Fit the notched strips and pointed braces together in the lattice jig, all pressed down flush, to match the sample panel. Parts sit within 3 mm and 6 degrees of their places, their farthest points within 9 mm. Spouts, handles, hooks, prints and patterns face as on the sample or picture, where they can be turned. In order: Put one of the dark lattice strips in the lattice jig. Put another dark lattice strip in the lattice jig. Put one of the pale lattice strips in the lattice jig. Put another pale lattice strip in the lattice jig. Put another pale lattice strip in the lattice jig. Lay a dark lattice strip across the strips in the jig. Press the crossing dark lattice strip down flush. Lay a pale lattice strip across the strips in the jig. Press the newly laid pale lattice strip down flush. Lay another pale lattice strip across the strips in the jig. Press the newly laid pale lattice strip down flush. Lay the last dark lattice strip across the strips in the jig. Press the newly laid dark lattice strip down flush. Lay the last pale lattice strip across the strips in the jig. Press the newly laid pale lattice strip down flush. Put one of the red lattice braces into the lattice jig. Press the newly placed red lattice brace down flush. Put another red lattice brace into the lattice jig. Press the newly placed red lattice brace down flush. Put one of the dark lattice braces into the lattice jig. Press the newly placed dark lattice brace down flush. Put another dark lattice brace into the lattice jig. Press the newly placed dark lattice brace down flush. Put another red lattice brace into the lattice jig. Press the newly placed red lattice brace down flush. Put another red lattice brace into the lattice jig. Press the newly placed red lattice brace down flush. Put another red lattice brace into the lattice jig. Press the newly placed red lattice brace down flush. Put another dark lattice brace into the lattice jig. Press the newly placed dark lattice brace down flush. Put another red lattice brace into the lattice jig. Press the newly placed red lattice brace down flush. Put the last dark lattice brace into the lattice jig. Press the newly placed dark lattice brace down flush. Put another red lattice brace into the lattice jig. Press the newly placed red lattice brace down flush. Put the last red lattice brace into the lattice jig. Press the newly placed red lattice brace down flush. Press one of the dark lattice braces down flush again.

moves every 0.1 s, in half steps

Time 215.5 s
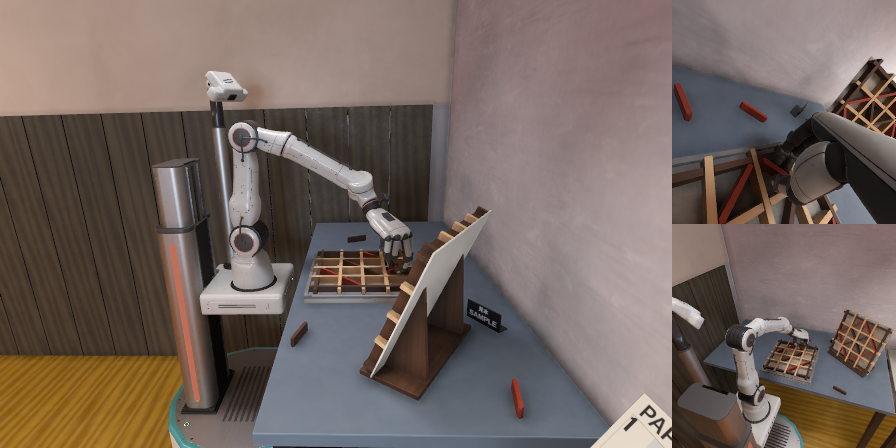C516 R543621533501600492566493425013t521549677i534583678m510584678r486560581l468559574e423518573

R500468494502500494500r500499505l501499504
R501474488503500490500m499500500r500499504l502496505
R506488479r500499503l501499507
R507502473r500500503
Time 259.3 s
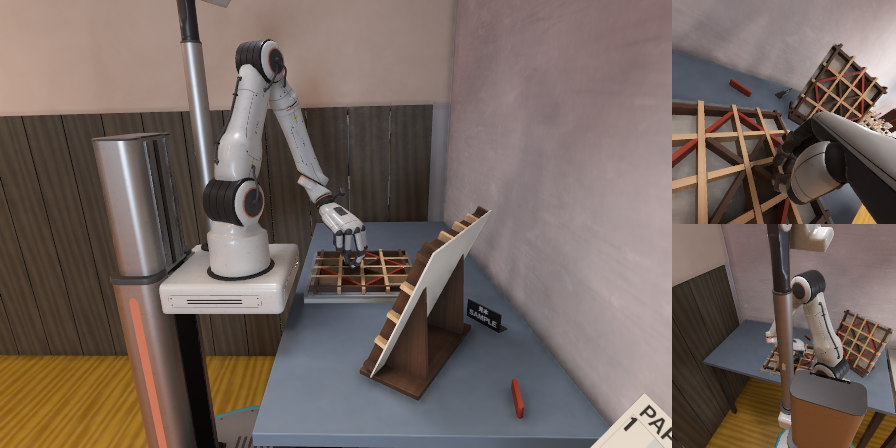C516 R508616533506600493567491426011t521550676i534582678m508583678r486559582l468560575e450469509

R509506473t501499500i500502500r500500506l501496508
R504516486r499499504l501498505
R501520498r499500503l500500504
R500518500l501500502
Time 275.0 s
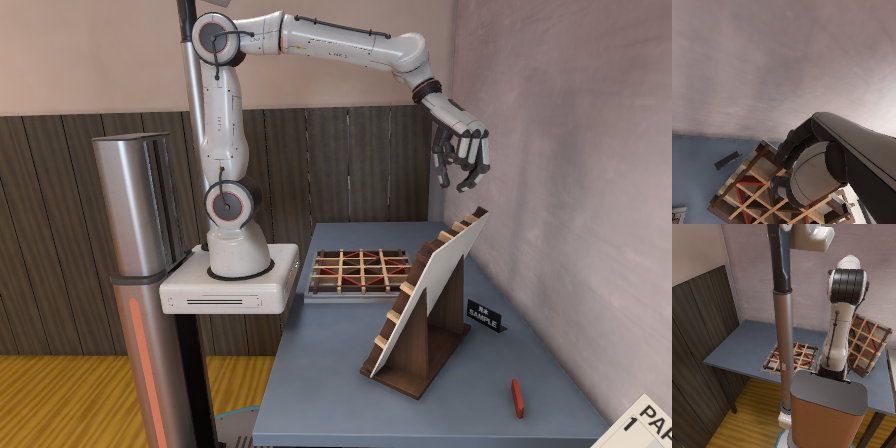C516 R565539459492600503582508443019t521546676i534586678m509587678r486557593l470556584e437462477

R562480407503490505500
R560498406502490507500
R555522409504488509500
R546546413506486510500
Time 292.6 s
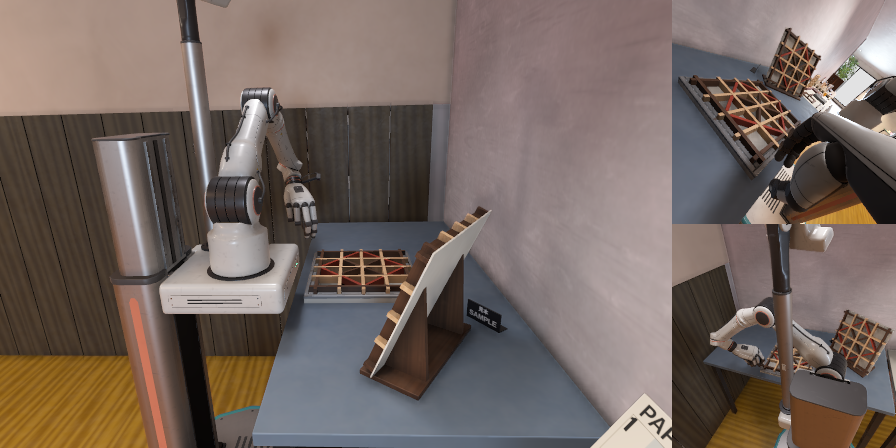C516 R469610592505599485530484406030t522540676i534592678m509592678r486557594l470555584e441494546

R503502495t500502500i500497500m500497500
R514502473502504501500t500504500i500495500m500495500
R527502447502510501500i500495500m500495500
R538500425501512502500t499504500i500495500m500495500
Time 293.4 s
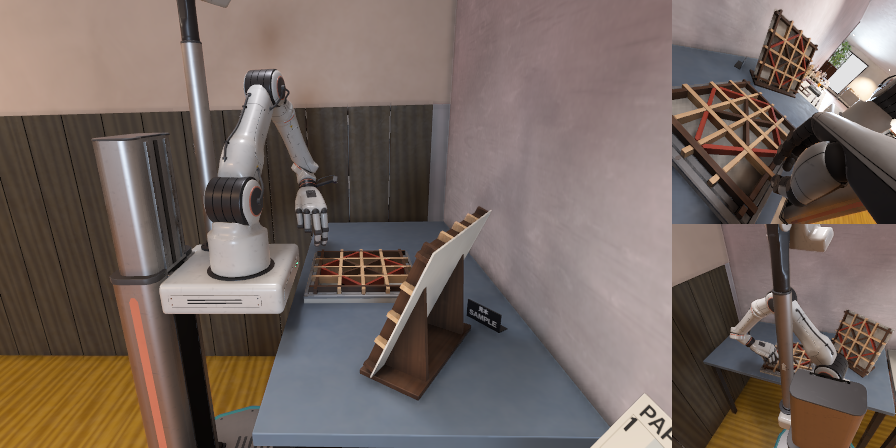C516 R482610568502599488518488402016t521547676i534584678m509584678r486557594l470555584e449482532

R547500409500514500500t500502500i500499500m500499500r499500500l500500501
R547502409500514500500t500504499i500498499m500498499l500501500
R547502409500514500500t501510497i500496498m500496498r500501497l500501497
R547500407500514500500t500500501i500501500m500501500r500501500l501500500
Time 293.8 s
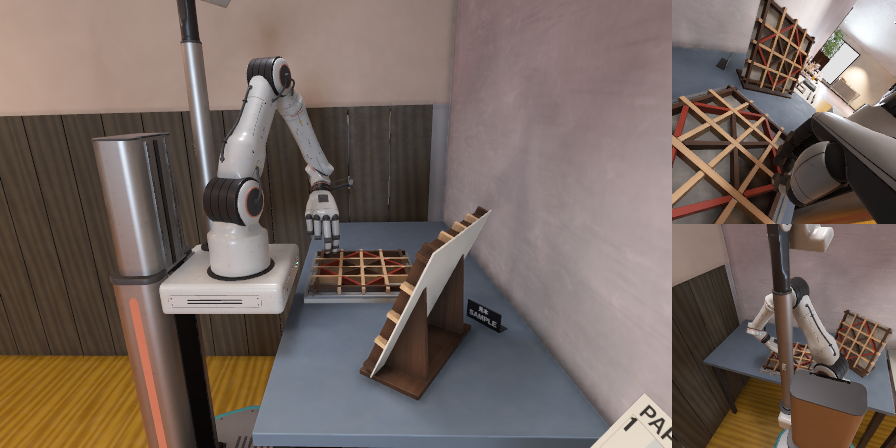C516 R492610549500599490507490401007t522552675i533581677m509581677r486557593l470556584e454476522

R547502407501514498500r500500501l501499501
R544508412499514498500
R539516423499512498500l500500501
R525532451
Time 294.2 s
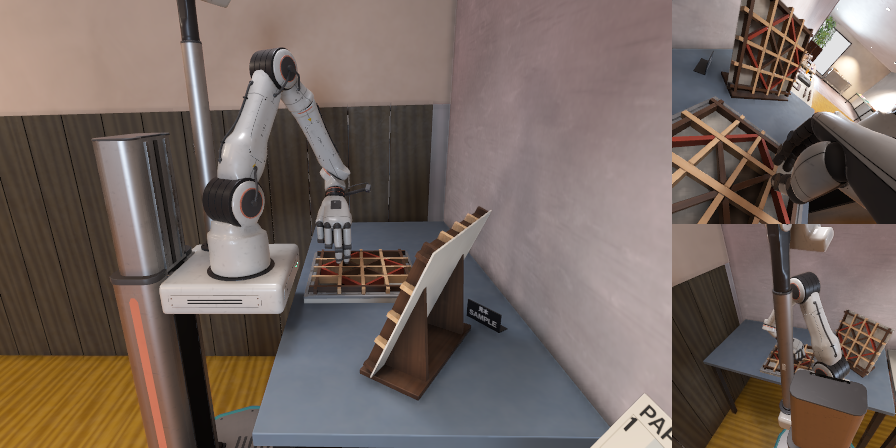C516 R501612530499600491497491400012t521549677i533583678m509583678r486557594l470555585e458473513

R509542482498502499500
R503530497
hold
hold
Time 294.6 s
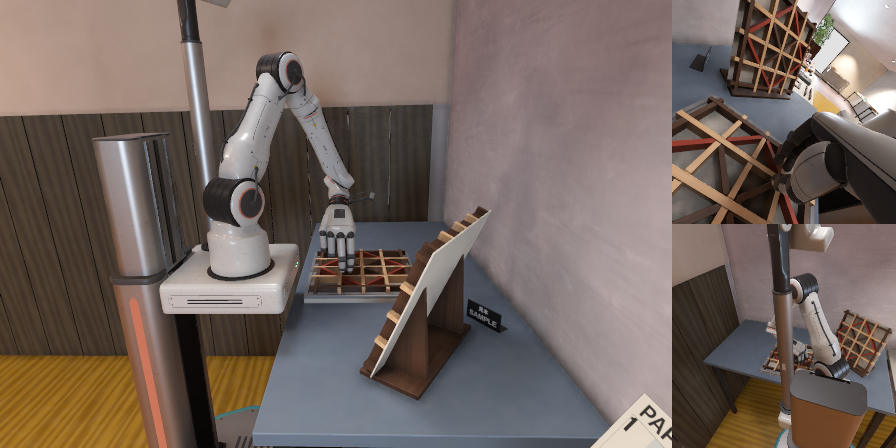C516 R503617528499600491496491401013t521549677i533583678m509583678r486557594l470555585e462475516

R498502499
hold
hold
R500512500
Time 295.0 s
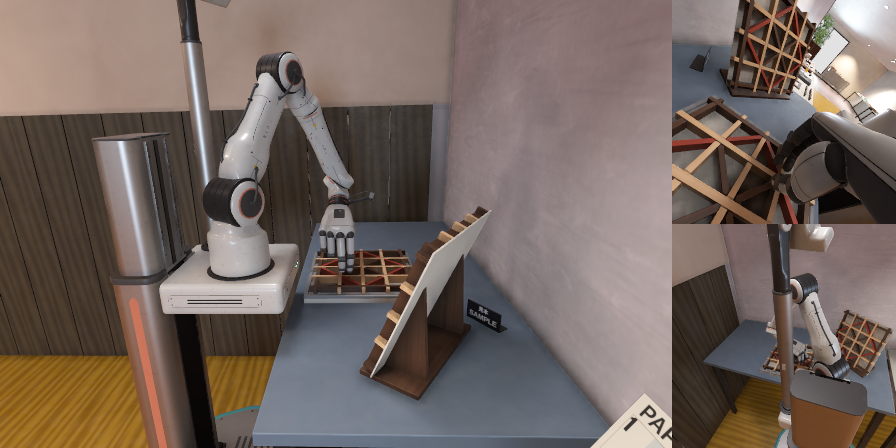C516 R503618528499600490496490401013t521549677i533583678m509583678r486557594l470555585e461475516

R500522500
R499524502
R499518504
R499514502t500498500
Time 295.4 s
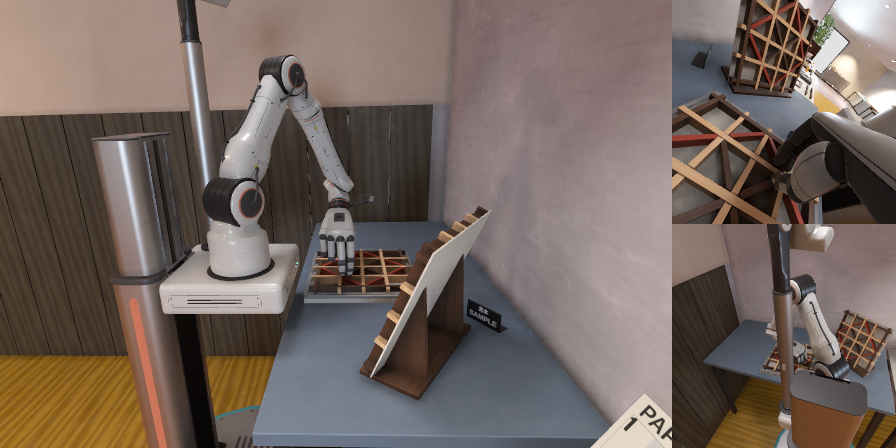C516 R503621529500600491496491401009t521553676i533583678m509583678r486557594l470555585e463477518

hold
Rt500494501
Rt500493502
R499510498t500489502i500504501m500504501
R499502498t500482502i500509501m500511501
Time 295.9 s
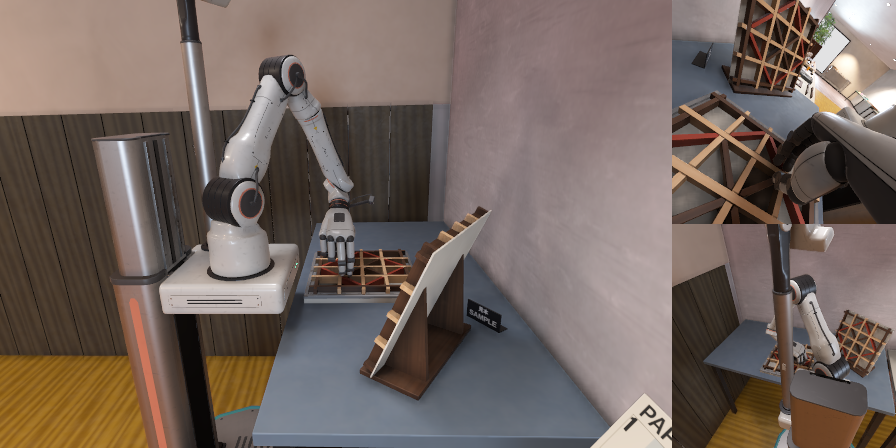C516 R503621529500600491496491400009t521553675i533584678m509584678r486557594l470555585e463477518

R499490498t500479502i500508500m500512500
R498466499t500482502m500506500
R494448509500498500500t500498500m500500499
R478454538498492499500t500506499m500498500
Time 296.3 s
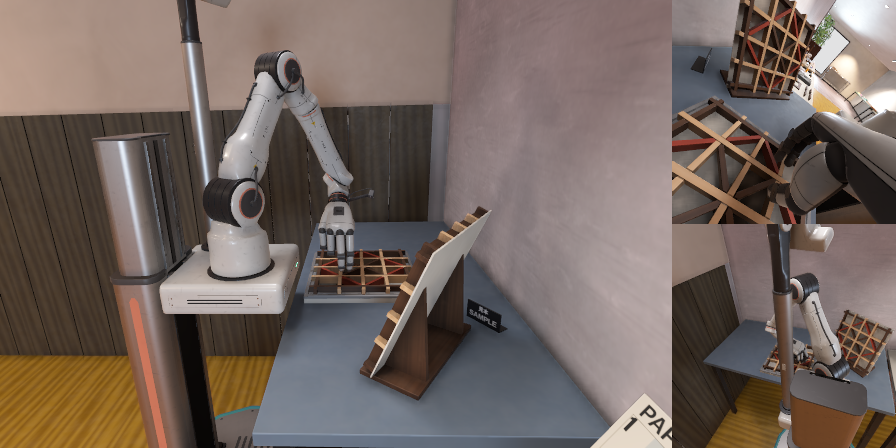C516 R502614529499600491497491400039t521533677i533592678m509594678r486557594l470555585e460474514

R463474569496488499500t500508499
R454488587496488499500
R452498589498488501500
R451504590499486502500
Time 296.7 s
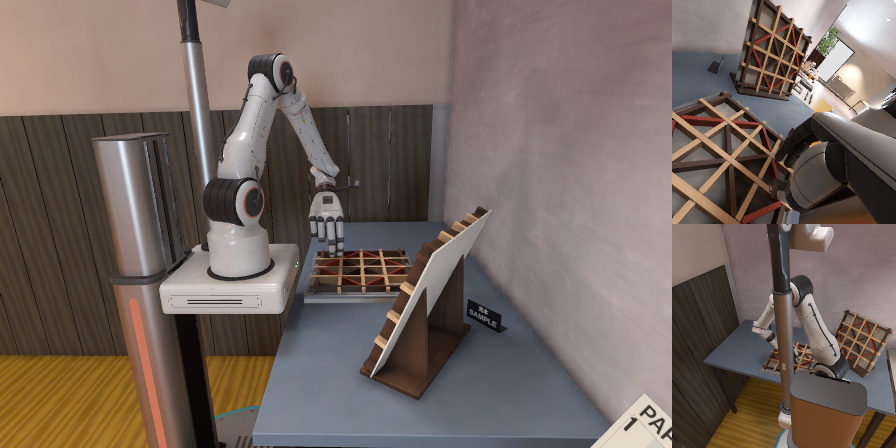C516 R493610546501599488506488401030t521541676i533592678m509592678r486557594l470555585e454476521

R451504592499486502500
R451502592499486502500
R451502590500486500500
R451504590500484500500
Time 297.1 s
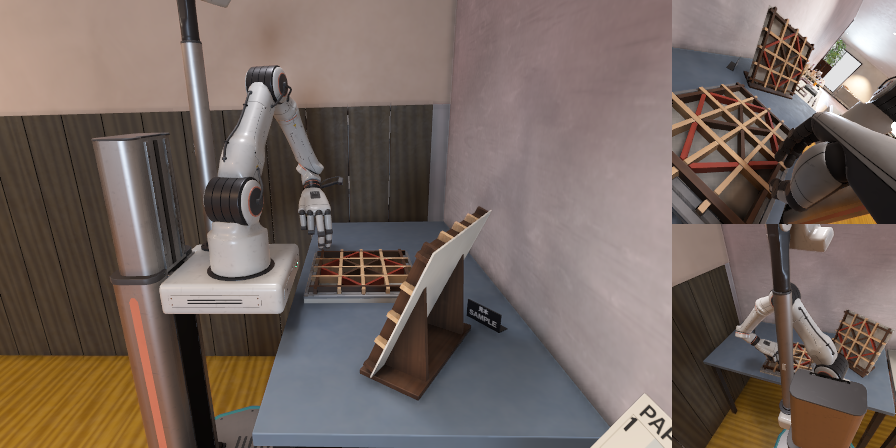C516 R483610566503599486516486402030t521541676i533592678m509592678r486557594l470555585e449482532

R451504590500484500500
R454502589499486502500
R455502583500488500500
R463504569502490501500
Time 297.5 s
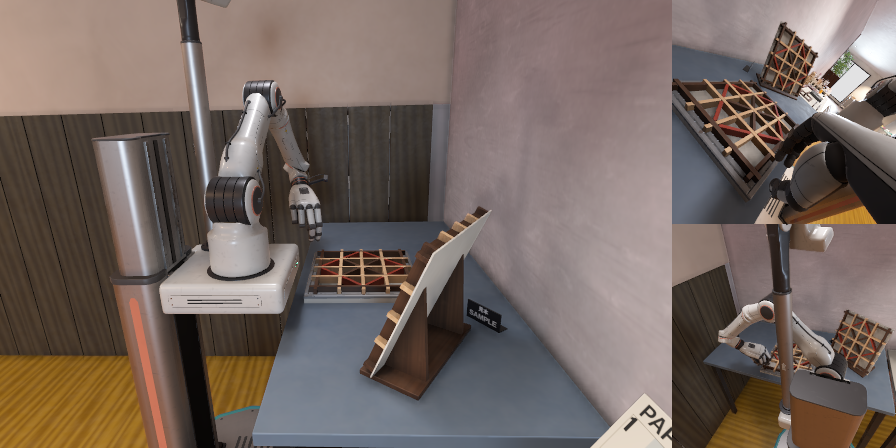C516 R473610585504599484526484405030t521541676i533592678m509592678r486557594l470555585e444491543

R472504551502492501500
R486502527
R495502509502498501500
hold
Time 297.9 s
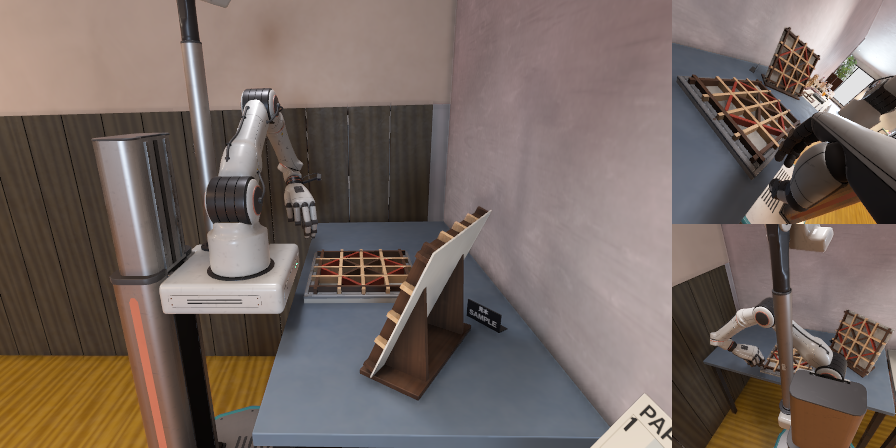C516 R469610592505599485529484406030t521541676i533592678m509592678r486557594l470555585e441495546

hold
hold
hold
hold
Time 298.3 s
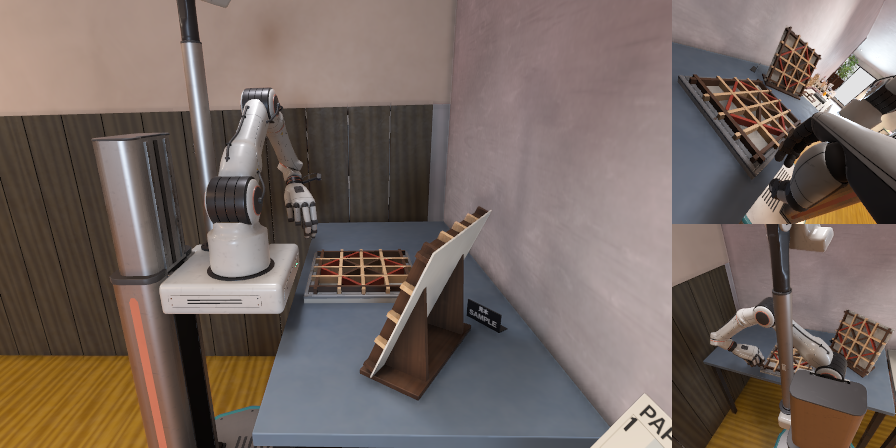C516 R469610592505599485529484406030t521541676i533592678m509592678r486557594l470555585e441495546

hold
hold
hold
hold
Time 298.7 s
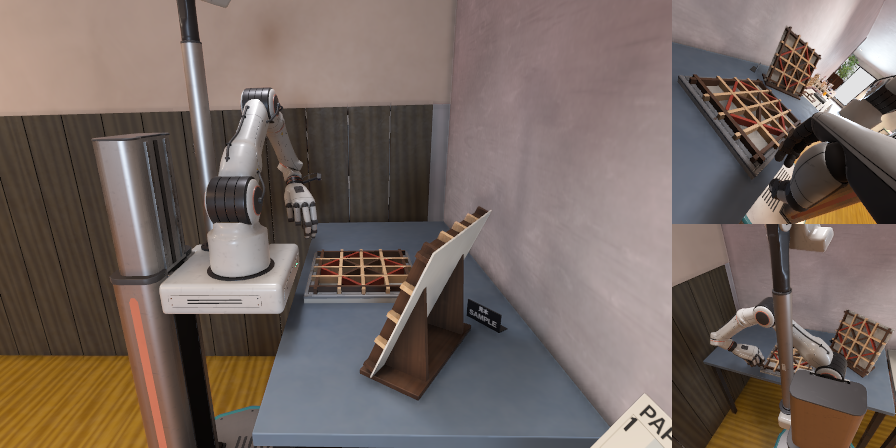C516 R469610592505599485529485406030t521541676i533592678m509592678r486557594l470555585e441495546

done
